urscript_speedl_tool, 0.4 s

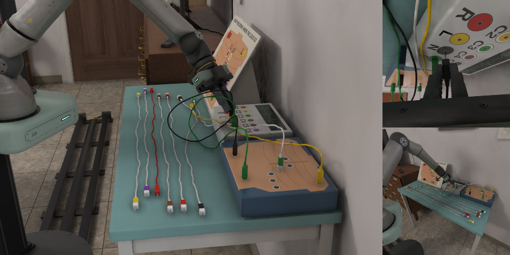R 95 465 1229, 46 73 -50, 73 0 68, 11. Base. Camera 567, -1 39 92, 100 3 0

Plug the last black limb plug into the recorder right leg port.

speedl(in_tool([0.018, 0.001, 0.020, 0.00, 0.00, 0.00]), a=5)
rq_move(255)
set_base([0.000, 0.000, 0.000])
